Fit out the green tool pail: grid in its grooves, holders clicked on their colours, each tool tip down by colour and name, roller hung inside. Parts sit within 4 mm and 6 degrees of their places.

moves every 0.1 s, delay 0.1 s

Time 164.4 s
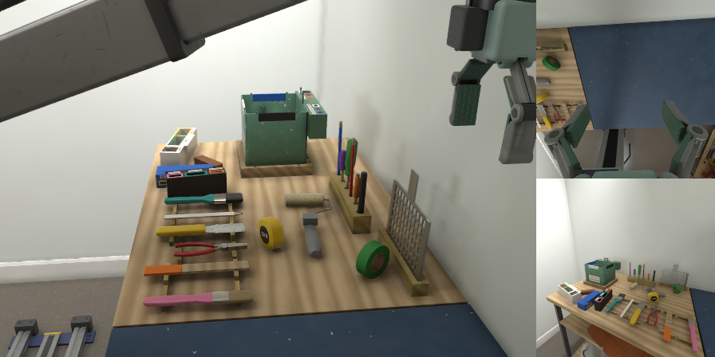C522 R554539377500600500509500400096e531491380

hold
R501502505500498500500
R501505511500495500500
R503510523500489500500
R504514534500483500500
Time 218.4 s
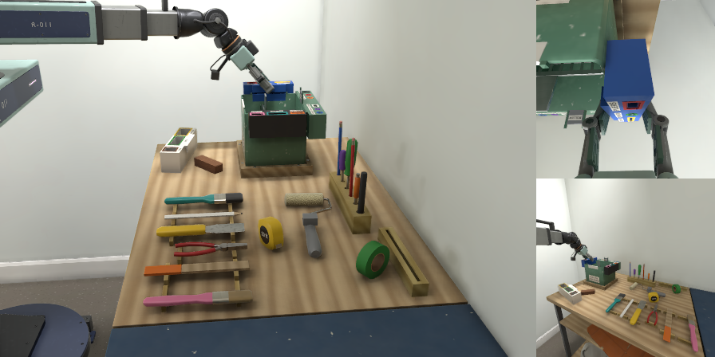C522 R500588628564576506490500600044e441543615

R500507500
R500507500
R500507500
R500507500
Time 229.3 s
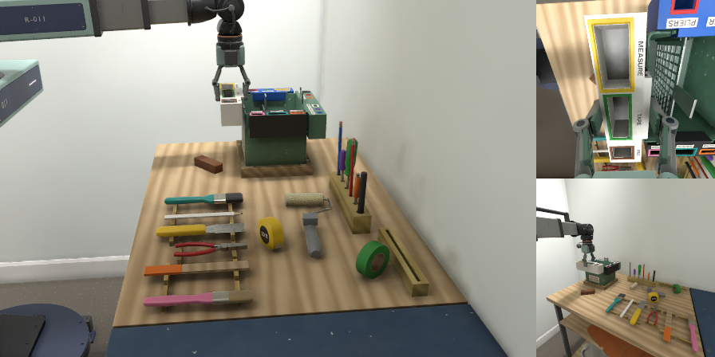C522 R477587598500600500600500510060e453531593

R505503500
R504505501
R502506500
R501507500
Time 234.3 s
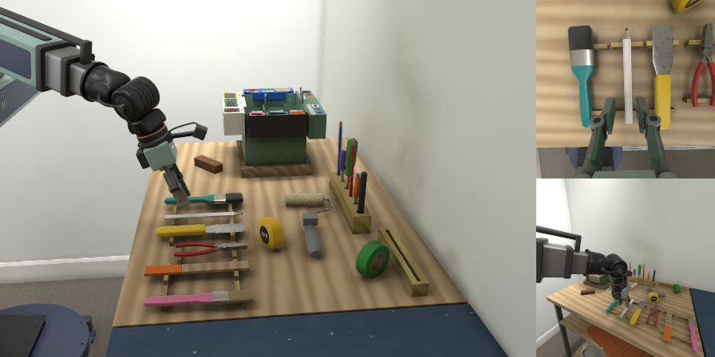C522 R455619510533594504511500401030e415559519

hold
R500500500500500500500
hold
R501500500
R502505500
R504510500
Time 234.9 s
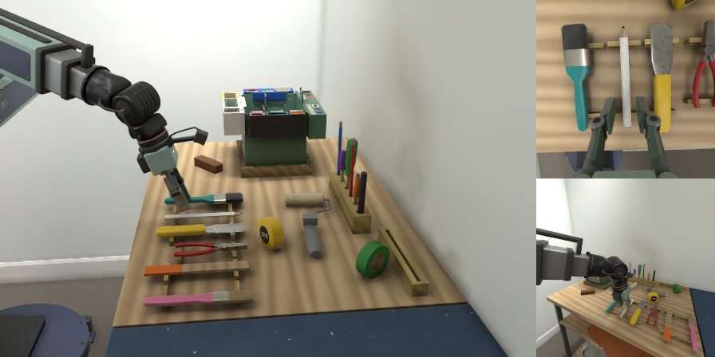C522 R456620510533594503510500401030e415560519

R507517501
R508521501
R508519501
R506515500
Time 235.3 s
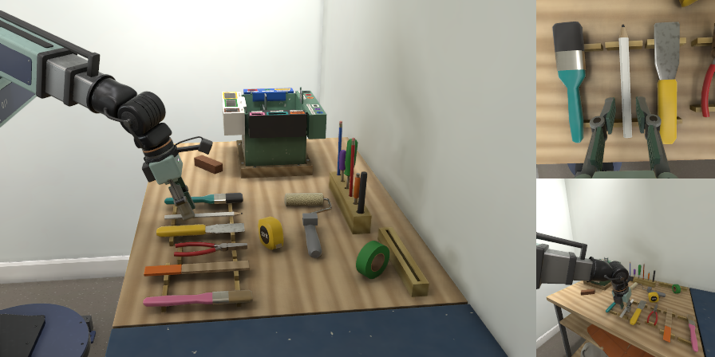C522 R458627510533594503510500401030e418566518

R503509500
R502504500500500500470
hold
hold
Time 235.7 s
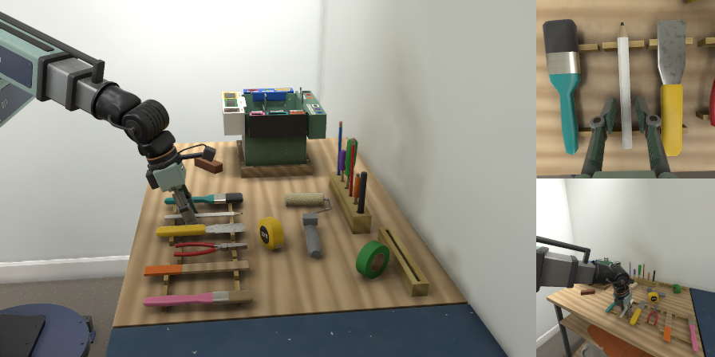C522 R459629510533594503510500401022e419568518

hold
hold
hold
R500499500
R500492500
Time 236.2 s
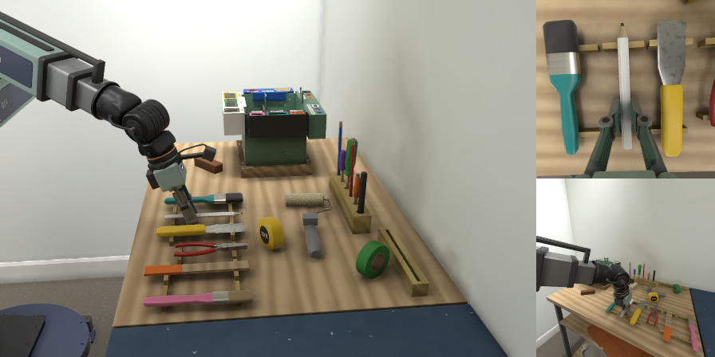C522 R459629510533594503510500401012e419568518

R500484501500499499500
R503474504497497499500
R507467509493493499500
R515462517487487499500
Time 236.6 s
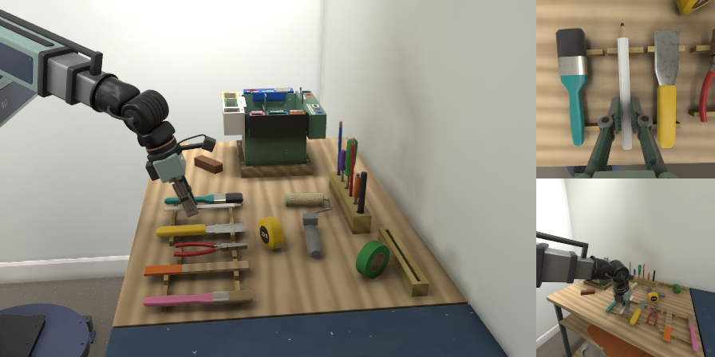C522 R460623511534594502512498401013e419564519

R522459524481481498500
R527458530477477497500
R529456532475475497500
R529456532475474497500
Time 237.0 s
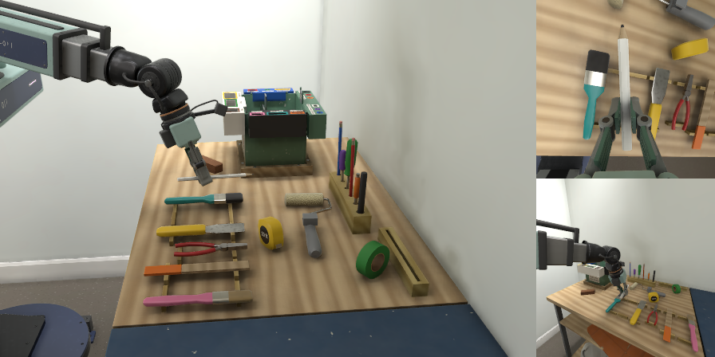C522 R469606521537592486538471412012e424550535

R530455533475474497500
R530455533475474497500
R530455533475474497500
R529456533475474497500
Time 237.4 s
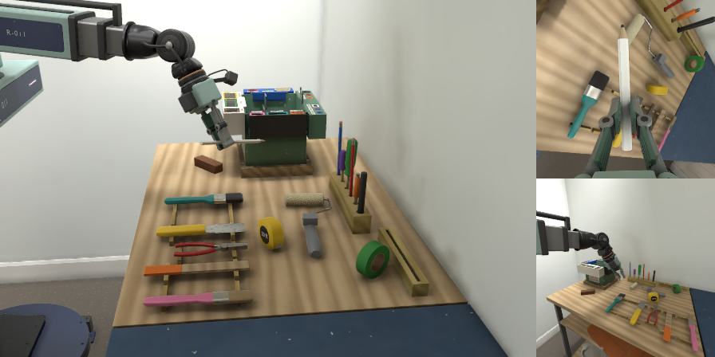C522 R480590532547584472561446441012e428541551

R530457533475474497500
R530459533474474497500
R530462533474474497500
R530466534475474497500
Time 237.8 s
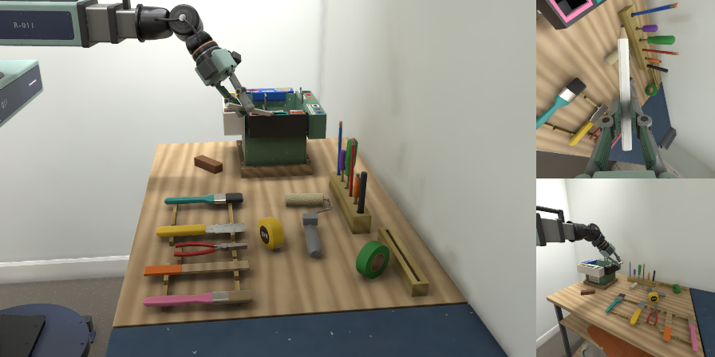C522 R490575544560572464572432483012e431534564

R530470534475474497500
R530475534475474496500
R530479534475474496500
R529484534475474497500
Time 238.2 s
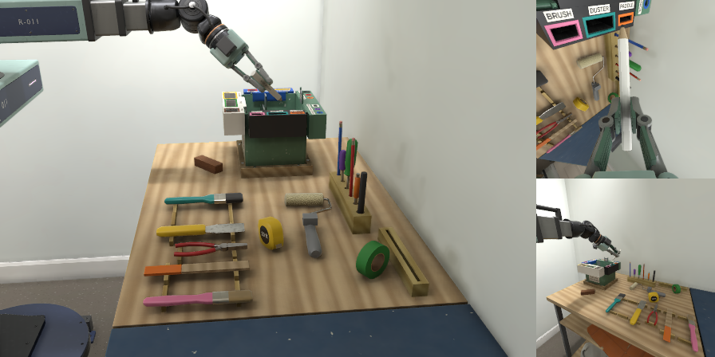C522 R501565556574558466567431527012e434532574

R529487534475474497500
R529490534475474497500
R530492534475474497500
R530494535475474497500
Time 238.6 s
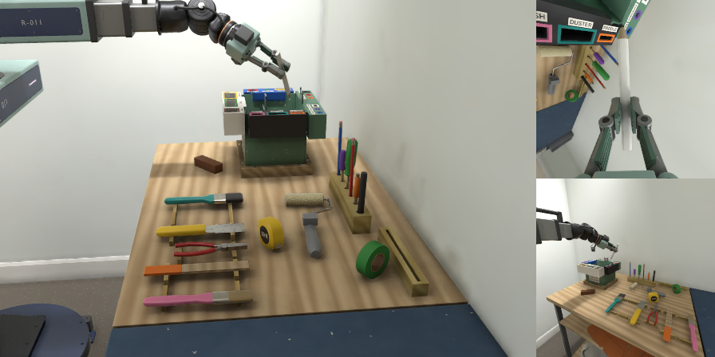C522 R512561569585546475550444566012e438535580

R529494535475474497500
R529494535475474497500
R528493535475474497500
R528493535475475497500
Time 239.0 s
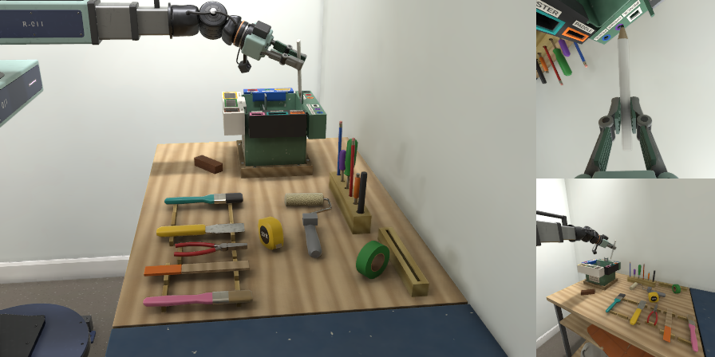C522 R521559580591539488527465590012e443537582

R527494533475476497500
R524497529478478497500
R520502524482482498500
R512509515489488499500
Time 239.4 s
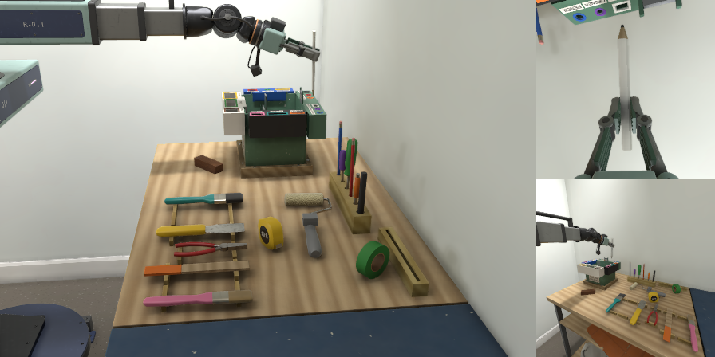C522 R530558591594534504498492600012e451537585

R506514508
R501512502
hold
hold
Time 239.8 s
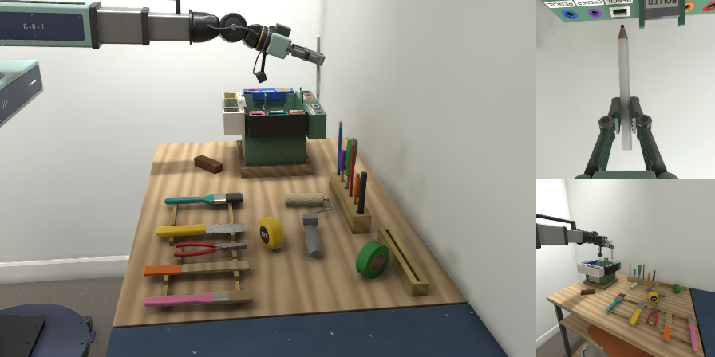C522 R533561594594534509491499600012e455541585

R500500500
hold
R500501500
R499504499499499501500
R498507499499499502500
R498511499499499503500
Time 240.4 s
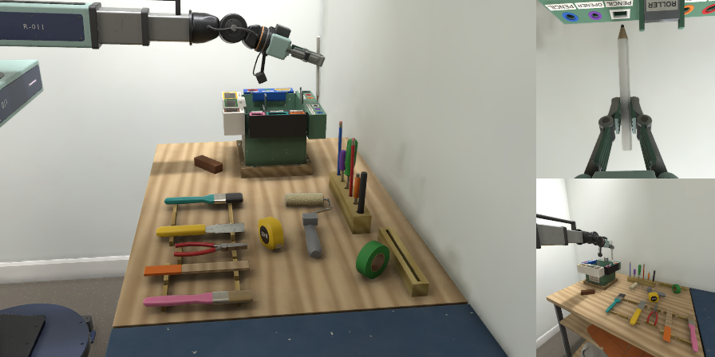C522 R532562594593535509490500600012e455541585

R499514499
R500519500
R500524500
R500527500
